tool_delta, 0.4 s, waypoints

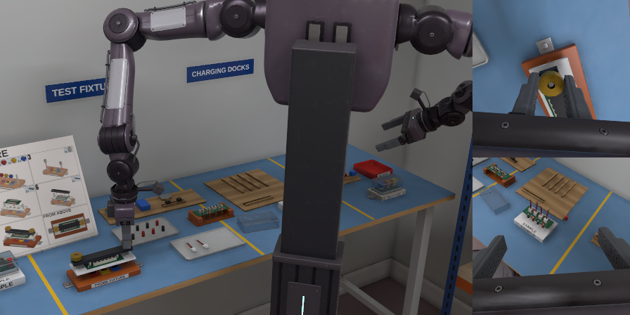R 450 642 1752, -76 52 39, 32 -22 92, 110. L -267 839 1454, 0 100 0, 13 0 -99, 29. Base. Camera 922, 1 38 93, 100 -2 0

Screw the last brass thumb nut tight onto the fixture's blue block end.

R500500500500500500500 L500500501500500493515 B500500500
